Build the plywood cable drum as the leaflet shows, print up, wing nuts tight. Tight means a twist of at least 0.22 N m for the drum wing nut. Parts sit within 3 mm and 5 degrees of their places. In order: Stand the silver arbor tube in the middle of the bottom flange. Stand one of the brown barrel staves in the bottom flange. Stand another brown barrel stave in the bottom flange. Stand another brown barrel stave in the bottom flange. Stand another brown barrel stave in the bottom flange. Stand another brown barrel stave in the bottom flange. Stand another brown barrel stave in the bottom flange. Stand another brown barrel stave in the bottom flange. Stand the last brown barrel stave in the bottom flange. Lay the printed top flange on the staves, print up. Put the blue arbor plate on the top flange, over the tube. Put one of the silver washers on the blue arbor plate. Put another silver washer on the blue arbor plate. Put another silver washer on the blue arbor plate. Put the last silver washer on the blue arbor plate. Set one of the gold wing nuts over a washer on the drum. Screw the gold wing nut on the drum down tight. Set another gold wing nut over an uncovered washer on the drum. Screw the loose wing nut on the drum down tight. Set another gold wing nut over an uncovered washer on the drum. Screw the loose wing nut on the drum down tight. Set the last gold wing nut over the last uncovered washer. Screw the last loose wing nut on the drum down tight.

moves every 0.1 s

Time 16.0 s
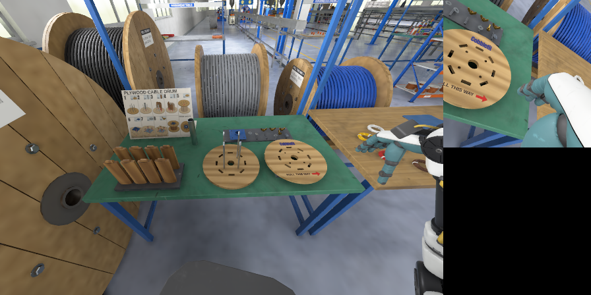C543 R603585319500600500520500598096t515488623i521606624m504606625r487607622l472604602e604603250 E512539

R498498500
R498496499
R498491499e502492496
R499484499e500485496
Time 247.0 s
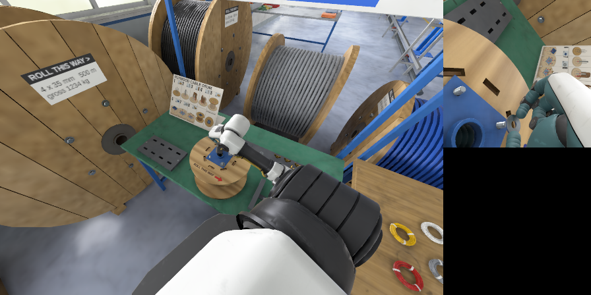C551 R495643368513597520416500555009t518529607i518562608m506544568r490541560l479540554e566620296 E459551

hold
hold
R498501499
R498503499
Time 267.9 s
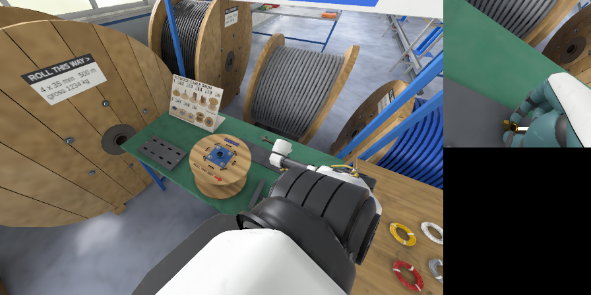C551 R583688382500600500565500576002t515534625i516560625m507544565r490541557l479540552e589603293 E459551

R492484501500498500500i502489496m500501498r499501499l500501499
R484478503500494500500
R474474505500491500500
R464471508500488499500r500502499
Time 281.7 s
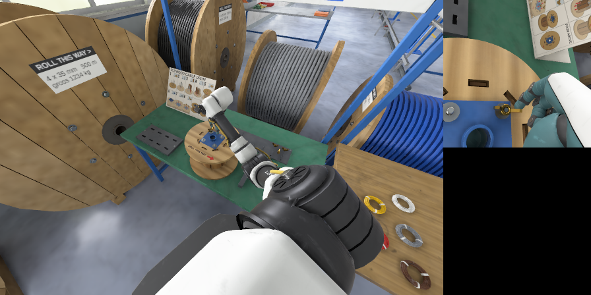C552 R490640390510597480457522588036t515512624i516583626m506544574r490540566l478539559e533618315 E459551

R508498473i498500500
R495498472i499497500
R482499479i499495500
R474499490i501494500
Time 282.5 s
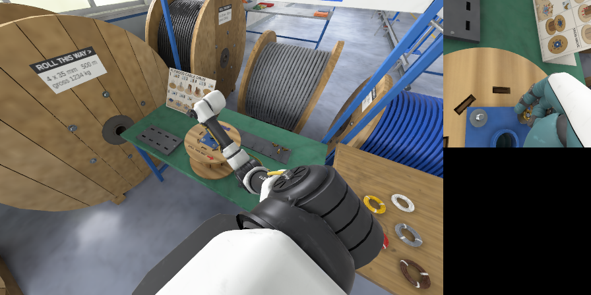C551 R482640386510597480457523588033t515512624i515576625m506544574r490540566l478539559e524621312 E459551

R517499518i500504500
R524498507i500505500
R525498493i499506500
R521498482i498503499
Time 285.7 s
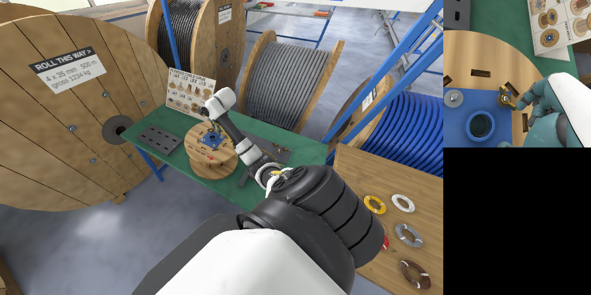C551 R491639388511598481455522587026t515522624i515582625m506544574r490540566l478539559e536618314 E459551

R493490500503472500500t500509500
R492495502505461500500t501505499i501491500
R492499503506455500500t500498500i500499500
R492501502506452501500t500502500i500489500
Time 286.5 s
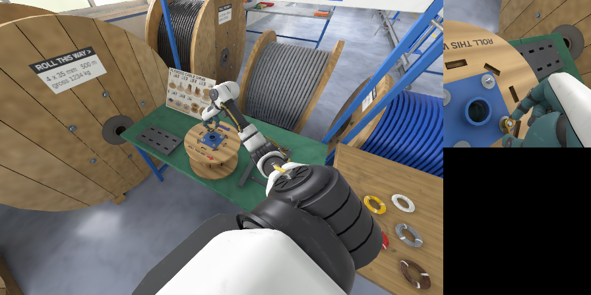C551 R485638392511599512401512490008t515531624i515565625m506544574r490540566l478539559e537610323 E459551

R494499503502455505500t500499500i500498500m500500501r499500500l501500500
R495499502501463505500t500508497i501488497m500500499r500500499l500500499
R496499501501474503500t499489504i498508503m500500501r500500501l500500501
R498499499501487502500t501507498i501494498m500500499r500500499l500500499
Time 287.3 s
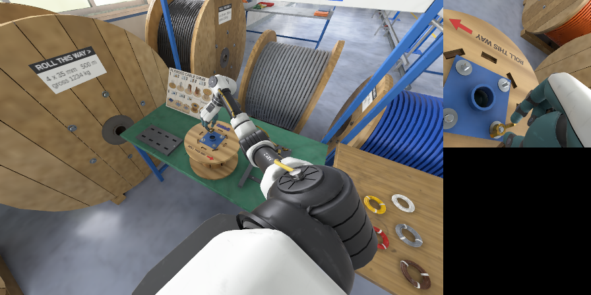C551 R483638393495598517422506438005t515532624i515562625m506544574r490540566l478539559e527603329 E459551

R500499499500497499500i500501500
R500501499501492498500
R500505498501490498500
R501509498501491498500
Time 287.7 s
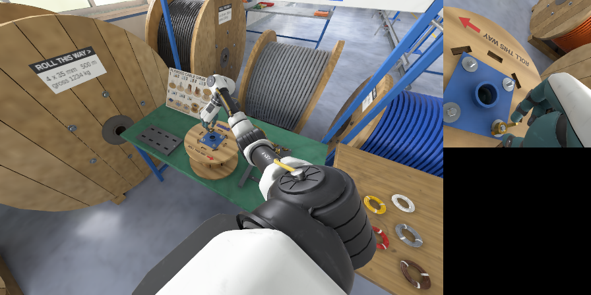C551 R483640393495598517428508431007t515531624i516562625m506544574r490540566l478539559e524601330 E459551

R501509498500501500500
R501507498499515502500
R501504499499529504500
R501501499499539507500
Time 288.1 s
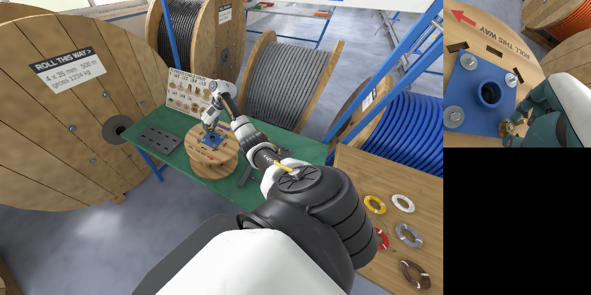C552 R483644393496599517416506446007t515531624i516563625m506544574r490540566l478539559e530605327 E459551

R501499498499544508500
R500498499498545508500t501500500
R499499500498546508500
R499499500499546508500t503500500
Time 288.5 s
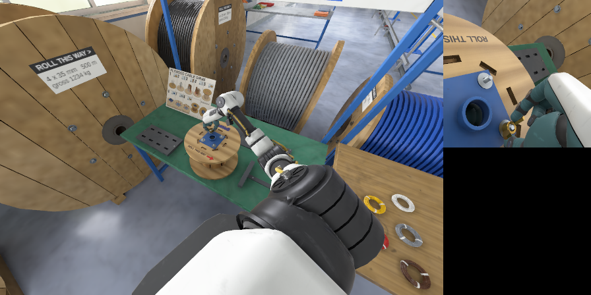C551 R483644393496599516400495507008t512531624i516563626m506544574r490540566l478539559e546613318 E459551

R500498499499545508500t504500500
R500498499499546508500t505500500i499499499
R499498500499546508500i498499499
R499498500499546508500t506500500i498498499
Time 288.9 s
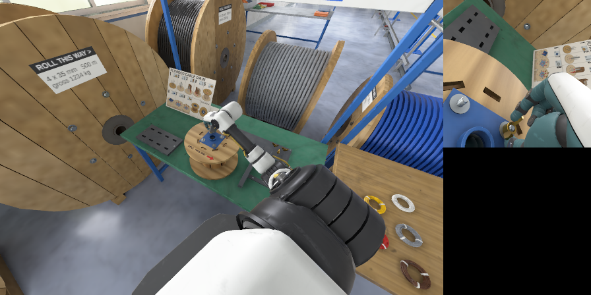C551 R483644393496599516426486566009t511530624i516563625m506544574r490540566l478539559e547622307 E459551

R500498500499546508500t507501500i498499500
R501498500499547507500t506506499i500496499r500500499
R501498500499545507500t506511498i500491497m500500497r500500497l501500498
R500498500499543507500t508514497i501488496
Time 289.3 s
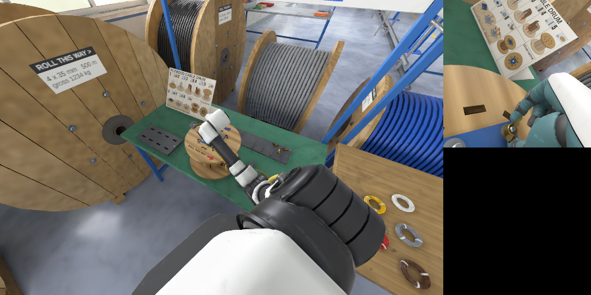C551 R483644393495599516483483597007t506531623i517562625m506544573r490540565l479539559e531629299 E459551

R501497499499534505500t509512498i500490497m500500497r500500497l501500497
R501497499500524503500t511510498i500491497m500500497r500500497
R501497498500515501500t512507500i500493498m500500497r500500497l501500498
Rt513506500i499495498m500500497r500500497l500500498
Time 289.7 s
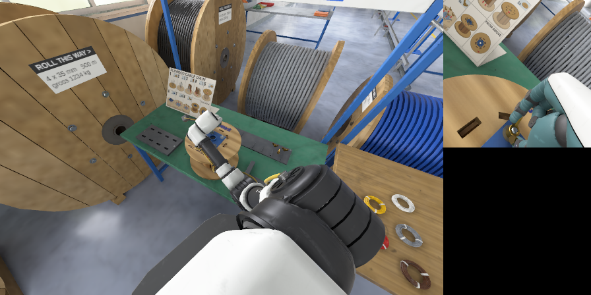C551 R483644394495598517519484597005t502533622i517561625m506544569r490540561l479539556e520629297 E459551

R500497498t513504501i499496499m500500497r500500497l500500498
Rt513503501i498498499m500500497r500501498l500501498
Rt513502501i498499499m500500499r500502499
Rt513502501m500500501r500502501l500501500
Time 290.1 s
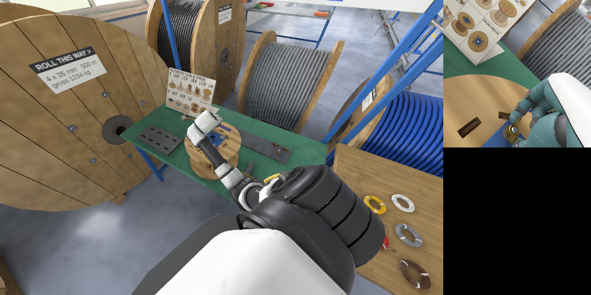C551 R483644393496599517520485597006t502532623i517562625m506544566r490541559l479540553e519629297 E459551

Rt513501501i499499500m500500502r500501502l500500502
Rt513504500i499497499m500500503
R499496498t513509499i499492498m500500501r499500500l500500501
Rt513508500i500493498m500500497r499501498l500501498
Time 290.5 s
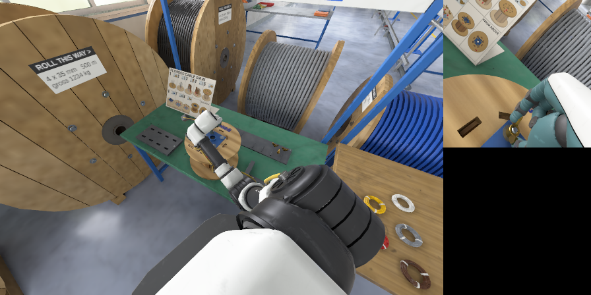C551 R483644393496599516520485597006t502532622i517562625m506544569r490541561l478540555e519629297 E459551

Rt513508500i500492498m500500497
Rt513507500i500494498m500500497r500501497
Rt513505501i499496499m500501498l501500498
R499496498501500500500r500500499l500500499
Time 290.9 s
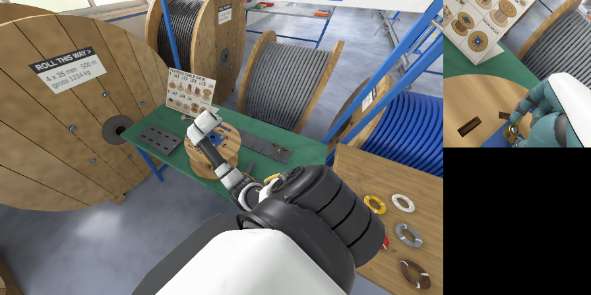C551 R483644393496599516520485597006t502532623i517562625m506544565r490543558l478541553e519629297 E459551

R500497499501495499500t512501501i499499499m500500502r500500502l501499501
R500497499501489498500t512496501i499503500m500499507r500498504l501498503
R500497499501480497500t511494501i498506500m500499505r500498507l501498506
R500497500501471495500t511494501i498507500
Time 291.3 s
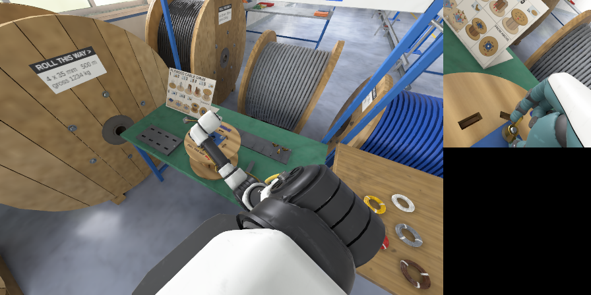C551 R483644394496598517503483599009t507529623i516564625m506544570r490541561l479539555e524629297 E459551

R501496499502464494500t512494501i498506500m500500502r500500505
R501494499502463494500t510496501i499504500r500500502l500500502
R501491499501470495500t508498500i500501500m500500502
R503488499500480497500t504499500i500499500m500500502
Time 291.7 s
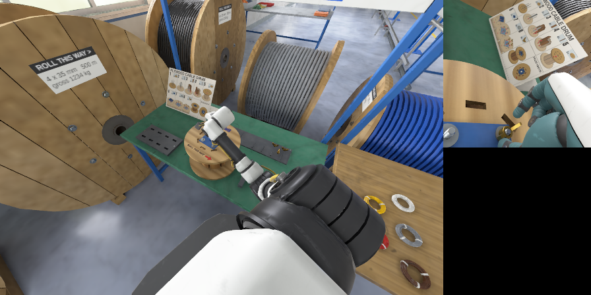C551 R484642394496598517455483588018t519524624i515570625m506544572r490540566l479539559e539626303 E459551

R510486499500493498500t497501500m500500502
R521487499499505499500m500500502
R534492499499516500500t495502500i500499500
R545497499498522500500t498501500
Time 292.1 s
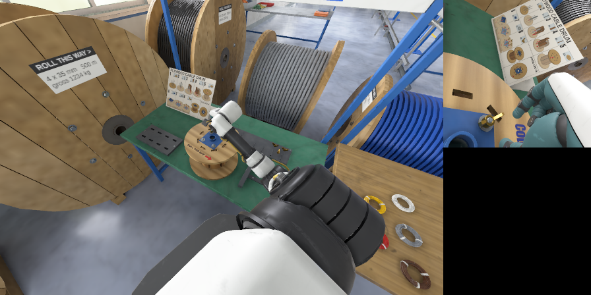C551 R492638394498599516457485589017t516525624i515569625m507543574r490540566l479539559e550622305 E459551

R553501499498526500500
R557505498498528500500
R558509498498529500500
R557512498497529500500
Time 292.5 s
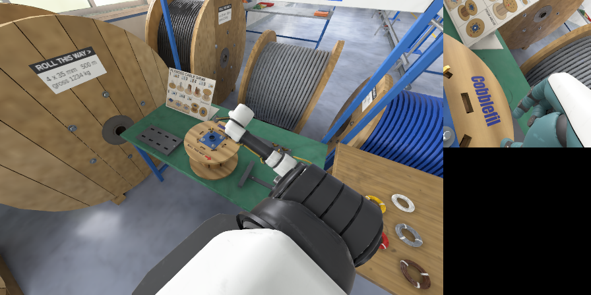C551 R516640394503599513494488599016t515525624i515569625m507543574r490540566l479539559e568614304 E459551

R555516498497529501500
R553520498498528501500
R552525498498528501500
R552528497498529501500
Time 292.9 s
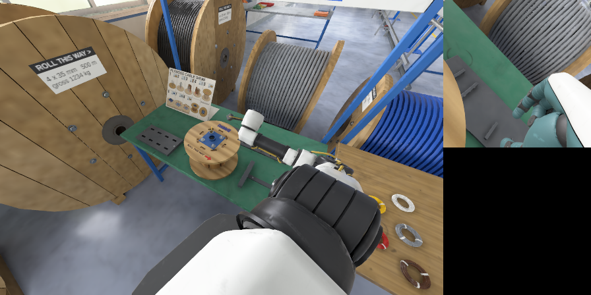C551 R539649393505600507535492593016t515525624i515569625m507543574r490540566l479539559e580604304 E459551

R550529497499529501500
R549530497499528502500
R550531497499528502500
R549530497499527502500
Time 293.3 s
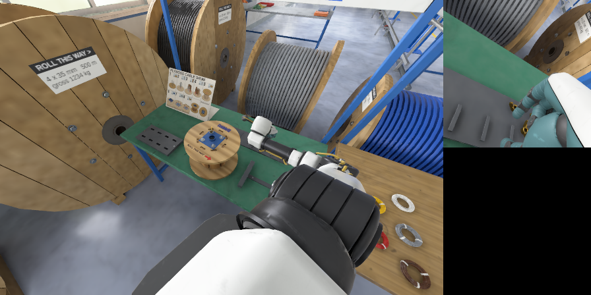C551 R561663392504600503570495571016t515525624i515569625m507543574r490540566l479539559e582604302 E459551

R549531497499527502500
R548530497499527502500
R542527497500524501500
R534521498500520501500
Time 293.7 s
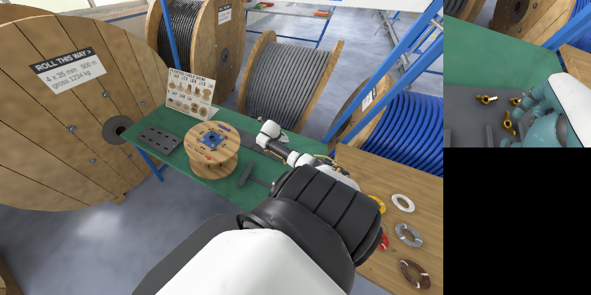C551 R581676391502600500592498540016t515525624i515569625m507543574r490540566l479539559e577608303 E459551

R523514498500514501500
R514507498500508500500
R505502498
R500499499
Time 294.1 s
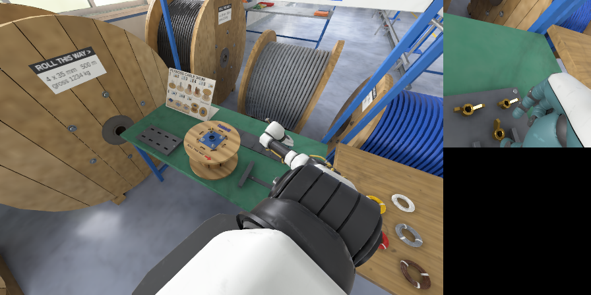C551 R588680390501600500596499527016t515525624i515569625m507543574r490540566l479539559e573609305 E459551

R499498499500500500500
hold
hold
R499500499500501500500
R498503499
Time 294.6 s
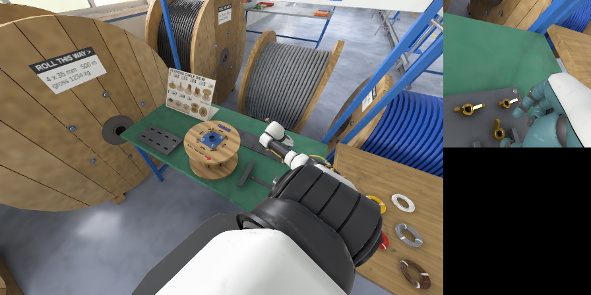C551 R588681391500600500597500526016t515525624i515569625m507543574r490540566l479539559e573609305 E459551

R497507500500501500500
R497510500501501500500
R498511499
R499511499
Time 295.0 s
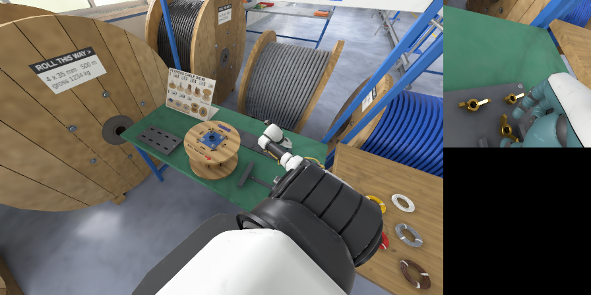C551 R587685391500600500597500525016t515525624i515569625m507543574r490540566l479539559e569612306 E459551

R500509500500500500500
R499506499
R499502499
hold
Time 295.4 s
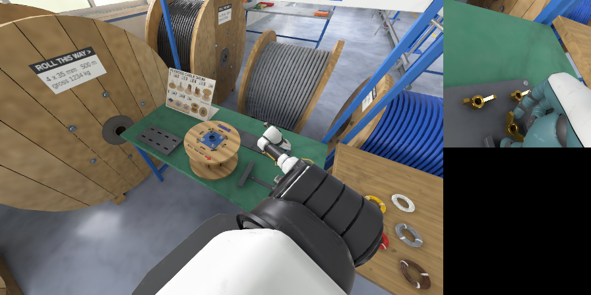C551 R587689391500600500597500525016t515525624i515569625m507543574r490540566l479539559e566614306 E459551

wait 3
R499499499
Ri500499500
hold
hold
Rt500504500i500495500
hold
Rt500505500i500495500
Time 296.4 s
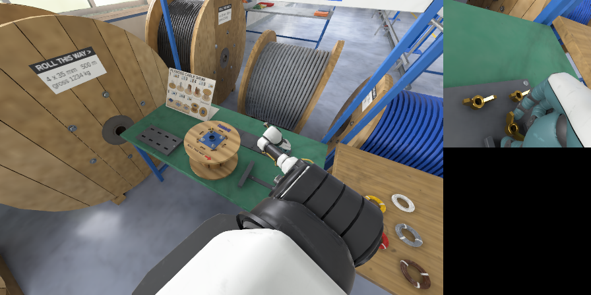C551 R587689391500600500597500525012t515528624i515566626m507543574r490540566l479539559e565614306 E459551

Rt500504500i501494500
Rt500504500i501494500
Rt500504500i501493500
Rt500504500i501493500
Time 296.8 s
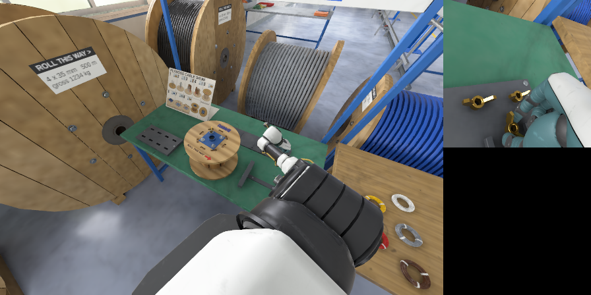C551 R588689391500600501597500525005t515532624i516561626m507543574r490540566l479539559e565614306 E459551

R498500499t500502500
Rt500503499i501494498
Rt500508497i501490496m500500497r500500498l500500498
Rt501512496i502488495r500500497l501500497
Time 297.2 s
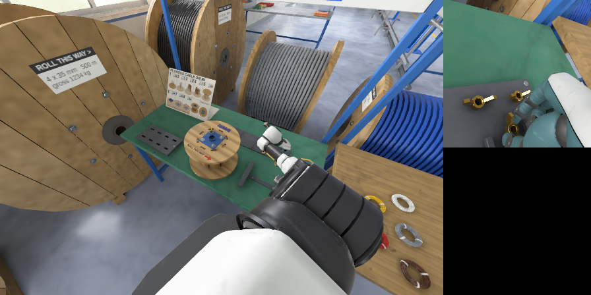C551 R587689391500600501597500525004t515532624i516559626m507544573r490540565l479539559e565614307 E459551

Ri502489496m500500497
Rt502512496i502489496m500500497r500500497l501501497
Rm500500497r500500497
Rm500500497l500500498
